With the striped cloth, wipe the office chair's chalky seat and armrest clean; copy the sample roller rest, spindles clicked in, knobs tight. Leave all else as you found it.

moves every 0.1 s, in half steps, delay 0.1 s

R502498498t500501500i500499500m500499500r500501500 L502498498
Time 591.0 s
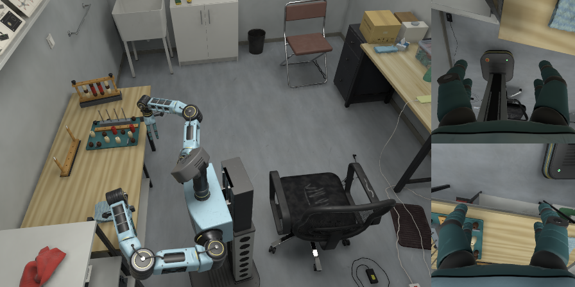C547 R383816577500600500527500404112t519434631i519566631m481566631r481434631e453760545 L378814420500600500473500596112t519566631i519434631m481434631r481566631e416769354

R493498483500494500500t500512500i500488500m500488500r500512500 L511492487500494500500
R479500462500486500500 L526482472500486500500
R461502433500474500500t500511500i500489500m500489500r500511500 L544468449500474500500
R447504409500464500500t500511499i500490499m500490499r500510499 L560456431500464500500
R436506394500458502500t500510500i500490500m500490500r500510500 L573450420500458500500
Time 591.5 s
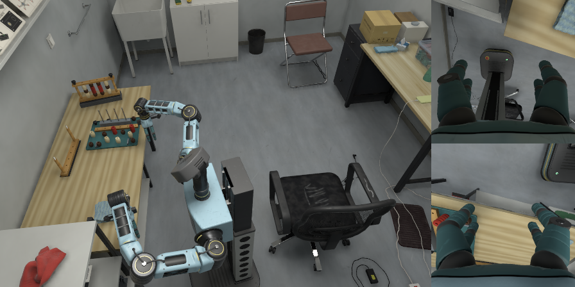C547 R377817568501600500540500408087t519449631i519552632m481552632r481448631e451760546 L385809413500600500460500592112t519566631i519434631m481434631r481566631e419767345

R433506388500456502500t500504500i500494500m500494500r500506500 L581448416500458500500
R433506388500456502500t500513499i500479499m500479499r500521499 L576454424500462498500
R433506386498456502500t500504500i500495500m500495500r500505500 L563462437498470498500
R433508386498456502500t500514499i500481498m500481498r500519498e427554508 L544474457498470498500
R433508386498454500500t500495500i500507500m500507500r500493500 L524486478498466498500
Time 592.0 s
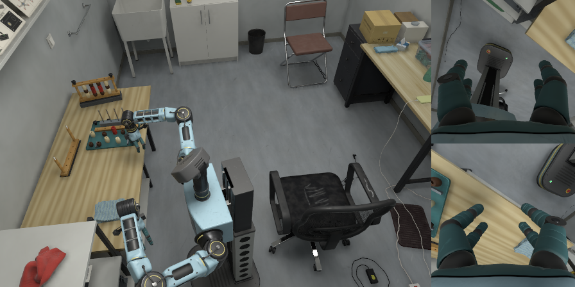C547 R362818543500600500568500427058t519462631i519536631m481536631r481464631e438767547 L399800398499600500437499577112t519566631i519434631m481434631r481566631e429763330

R435508384500454500500 L511496491500450496500
R439508385500456502500e385656483 L504498498500432498500
R443510385498458502500e381660456 L502500498500408498500
R444506381498456502500e390614441 L502498498500390500500
R444504375500454502500e397552433 L502500498500376500500
